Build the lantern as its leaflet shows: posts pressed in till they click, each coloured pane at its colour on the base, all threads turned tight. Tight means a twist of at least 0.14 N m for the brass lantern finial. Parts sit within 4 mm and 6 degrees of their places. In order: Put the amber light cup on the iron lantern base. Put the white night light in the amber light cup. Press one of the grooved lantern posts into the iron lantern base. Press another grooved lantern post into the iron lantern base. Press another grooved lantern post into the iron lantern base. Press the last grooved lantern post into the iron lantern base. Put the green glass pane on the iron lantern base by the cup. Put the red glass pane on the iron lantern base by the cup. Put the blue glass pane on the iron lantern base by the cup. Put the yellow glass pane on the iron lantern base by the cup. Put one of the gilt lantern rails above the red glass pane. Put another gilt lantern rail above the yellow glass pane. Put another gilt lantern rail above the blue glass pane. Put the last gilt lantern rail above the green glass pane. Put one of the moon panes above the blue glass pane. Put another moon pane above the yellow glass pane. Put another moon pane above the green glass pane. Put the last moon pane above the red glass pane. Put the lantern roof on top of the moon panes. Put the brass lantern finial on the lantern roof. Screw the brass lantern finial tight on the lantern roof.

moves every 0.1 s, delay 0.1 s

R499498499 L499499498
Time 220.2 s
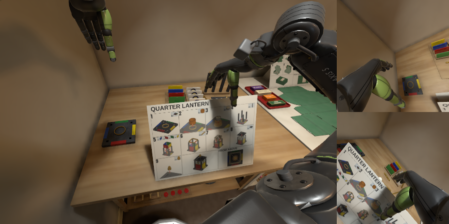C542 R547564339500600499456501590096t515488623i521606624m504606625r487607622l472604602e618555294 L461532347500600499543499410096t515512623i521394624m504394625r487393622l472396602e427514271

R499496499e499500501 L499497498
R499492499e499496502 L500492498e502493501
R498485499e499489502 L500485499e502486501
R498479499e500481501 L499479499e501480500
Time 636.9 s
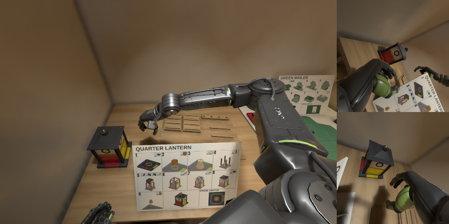C542 R483624349499600501412499547044t515517624i524577625m507576625r490540566l479539560e577559331 L452635274563491577573474437026t515473624i521433625m504433626r488432622l473430609e460614153

R549513504500484500500
R549513504500484499500
R549512504500484499500
R549513503500483499500
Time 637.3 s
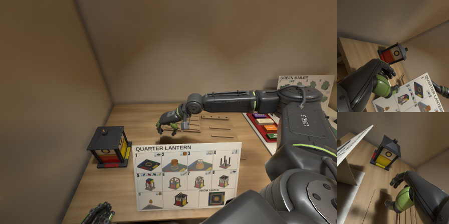C542 R502629350499600500404498528044t515517624i524577625m507576625r490540566l479539560e595561321 L452635274563491577573474437026t515473624i521433625m504433626r488432622l473430609e460614153

R549513503500483499500
R549513503500483499500e519500482
R549513503500483499500
R547512504500483499500
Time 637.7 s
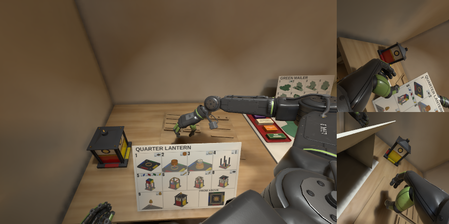C542 R527636352499600500400499500044t515517624i524577625m507576625r490540566l479539560e606563312 L452636274563491577573474437026t515473624i521433625m504433626r488432622l473430609e460614153

R548513504500483499500
R549512504500484499500
R548513503500484499500
R549513503500483499500
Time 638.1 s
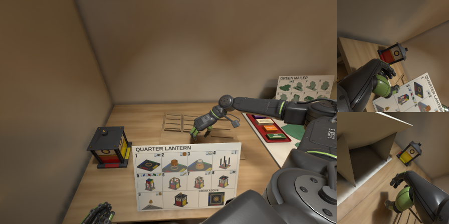C542 R549642353499600500403499476044t515517624i524577625m507576625r490540566l479539560e610563307 L452636274563491577573474437026t515473624i521433625m504433626r488432622l473430609e460614153

R548513504500484499500
R546512504500484499500
R541513503500485499500
R533514502500489499500
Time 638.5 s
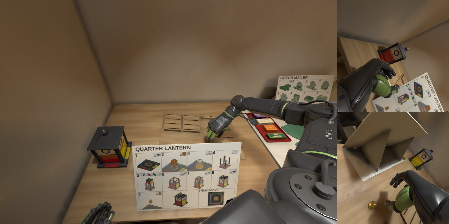C542 R570648354499600500412499453044t515517624i524577625m507576625r490540566l479539560e610565306 L452636274563491577573474437026t515473624i521433625m504433626r488432622l473430609e460614153

R522515502500493499500
R510514501500496499500e493503507
R503510500
hold
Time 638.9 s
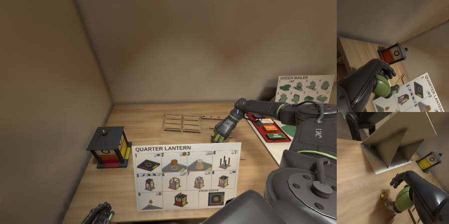C542 R578654354500600499416499445044t515517624i524577625m507576625r490540566l479539560e607567309 L452636274563491577573474437026t515473624i521433625m504433626r488432622l473430609e460614153

hold
R499500500
hold
hold
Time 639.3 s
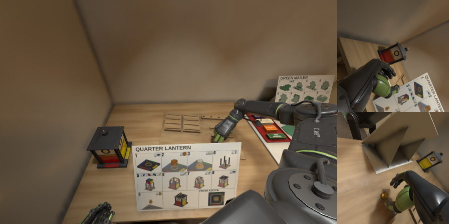C542 R578655355500600499417500445044t515517624i524577625m507576625r490540566l479539560e607567310 L452635274563491577573474437026t515473624i521433625m504433626r488432622l473430609e460614153

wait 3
R497499499
hold
R498498500
hold
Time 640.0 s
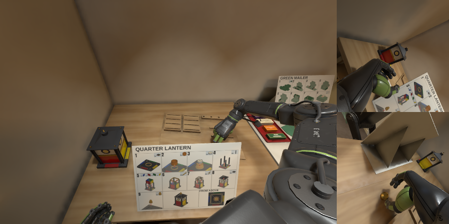C542 R578655354500600499417500445044t515517624i524577625m507576625r490540566l479539560e607568310 L452636274563491577573474437026t515473624i521433625m504433626r488432622l473430609e460614153

R499499500
hold
R499505501501499500500
R498513502501499501500
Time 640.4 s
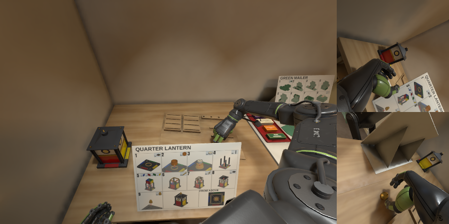C542 R578655355500600499416500445044t515517624i524577625m507576625r490540566l479539560e607567310 L452636274563491577573474437026t515473624i521433625m504433626r488432622l473430609e460614153

R498519502
R499522501
R499521500
R499517500
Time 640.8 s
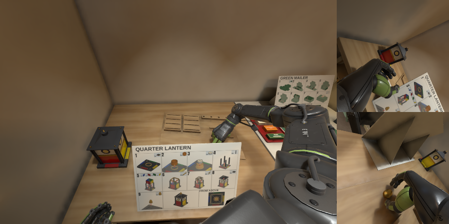C542 R578664355499600500417499444044t515517624i524577625m507576625r490540566l479539560e603572313 L452636274563491577573474437026t515473624i521433625m504433626r488432622l473430609e460614153

R499510500
hold
hold
R500499499
hold
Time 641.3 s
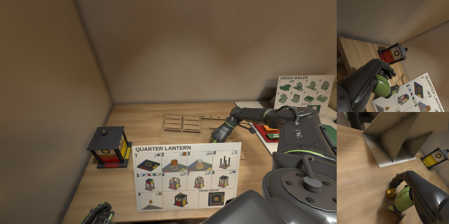C542 R577668355499600500417500444044t515517624i524577625m507576625r490540566l479539560e601575314 L452636274563491577573474437026t515473624i521433625m504433626r488432622l473430609e460614153

hold
Rt500502500i500498500m500498500
Rt500505500i500495500m500495500
Rm500495500
Rt500504500i500496500m500495500
Rt500503500i500496500m500495500
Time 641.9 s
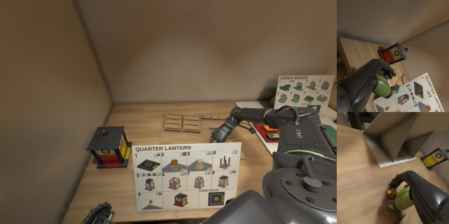C542 R578668355499600500417500444035t515522624i524572625m506571625r490540566l479539560e601575314 L452636274563491577573474437026t515473624i521433625m504433626r488432622l473430609e460614153

R499499500t500503500i500496500m500495500
Rt500503500i500496500m500495500
Rt500504500i500496500m500495500
Ri500496500m500500499
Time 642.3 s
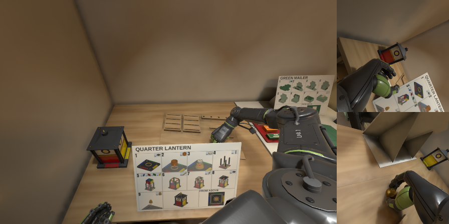C542 R577668355499600500417500444027t516525624i524567625m507566626r490540566l479539560e601575314 L452636274563491577573474437026t515473624i521433625m504433626r488432622l473430609e460614153

Rt499504500i500496500m500501500
Rt499501500i500495500
Rt500502500i500499500m500498500
Rt501505499i499498499m500496499r500500498l500501498
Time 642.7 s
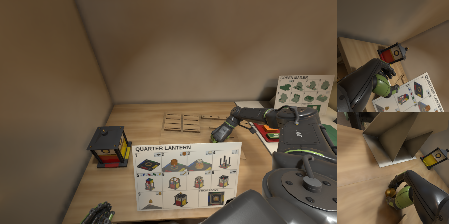C542 R578668355499600500417500444024t515527624i524565626m507566625r490540566l479539560e601575314 L452636274563491577573474437026t515473624i521433625m504433626r488432622l473430609e460614153

R499495500i499499499r500500497l501500497
R499490500t501506499i499497499m500496499
R499487500t500507498i500496499r500500497l501500497
R499487499t500508498i500495499m500496499r500500497
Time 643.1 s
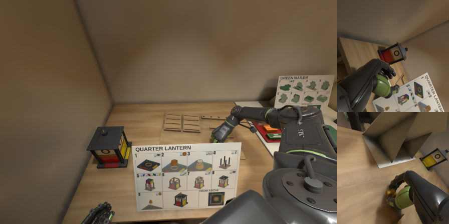C542 R577665355499600500417500444022t516528624i524565625m507564625r490540563l479539557e602574313 L452636274563491577573474437026t515473624i521433625m504433626r488432622l473430609e460614153

R499491499t500509498m499495499l500500498
Rt501510498i499495499m499495498r500500497l500500498
Rt501511498i499494499m499494498l500501498
Rt501511497r500501497l500501498
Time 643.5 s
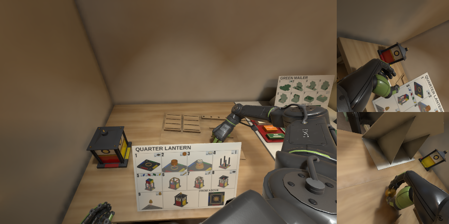C542 R577663355499600500417500444021t515528624i524564625m506564625r490540559l479539554e603572312 L452636274563491577573474437026t515473624i521433625m504433626r488432622l473430609e460614153

Ri499494498l500501498
B503506504
Rr499501499l500501499 B510518512
B516530521
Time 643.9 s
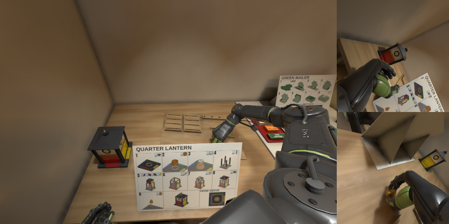C542 R576663355499600500417499444020t515528624i524563625m506564625r491541557l479540552e603572312 L451635274563492577573474437026t515473624i521433625m504433626r488432622l473430609e459614153

B519536525
Rr500501499l500501499 B518533523
B512523515
hold
